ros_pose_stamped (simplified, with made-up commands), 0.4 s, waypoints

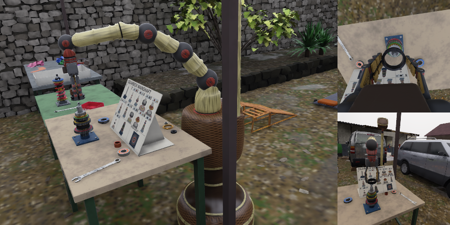R 755 -196 267, -1 1 -100, -7 -100 -1, 73. Base. Camera 985 1333 670, -42 -84 -35, -88 48 -7
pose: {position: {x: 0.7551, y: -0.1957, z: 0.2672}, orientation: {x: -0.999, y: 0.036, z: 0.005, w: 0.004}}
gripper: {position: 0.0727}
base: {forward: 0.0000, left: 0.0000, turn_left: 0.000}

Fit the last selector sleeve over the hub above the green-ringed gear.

pose: {position: {x: 0.7585, y: -0.2021, z: 0.2592}, orientation: {x: -0.999, y: 0.036, z: 0.003, w: -0.002}}
gripper: {position: 0.0633}
base: {forward: -0.0005, left: -0.0004, turn_left: 0.000}
